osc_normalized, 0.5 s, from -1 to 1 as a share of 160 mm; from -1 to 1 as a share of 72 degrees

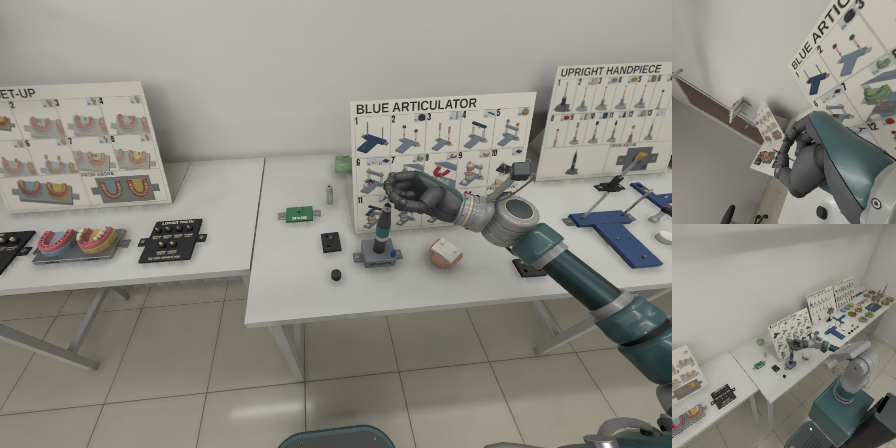R 472 -133 193, -21 98 6, 98 21 0, 0, tips 18 39 106, 20 51 108, 6 45 64, -10 42 57, -21 41 52. Base. Head -6 49. Camera 130 -12 519, 65 -6 -75, -10 -100 0

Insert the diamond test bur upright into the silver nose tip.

[-0.003, 0.002, -0.035, 0.000, 0.000, 0.000, 1.00, 0.000, 0.000, 0.000, 0.000, 0.000, 0.000, 0.000, 0.000, 0.000, 0.000, 0.000, 0.000, 0.000, 0.000, 0.000, 0.000, 0.000, 0.000, 0.000, 0.000]
